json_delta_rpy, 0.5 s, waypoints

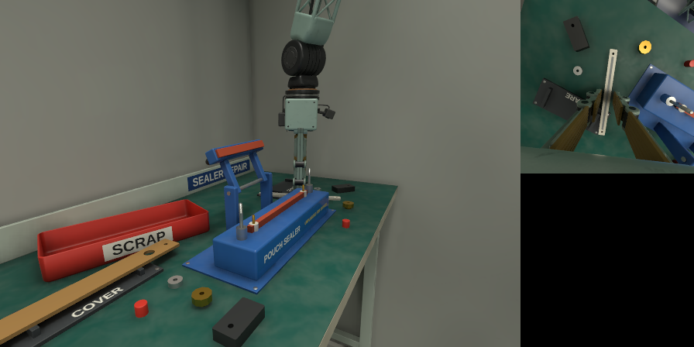R 718 -284 37, 2 0 -100, -37 93 -1, 31. Camera 404 424 257, 52 -82 -23, -85 -53 -3

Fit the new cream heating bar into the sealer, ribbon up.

{"arm": {"position": {"x": 0.5, "y": 0.4, "z": -10.1}}}
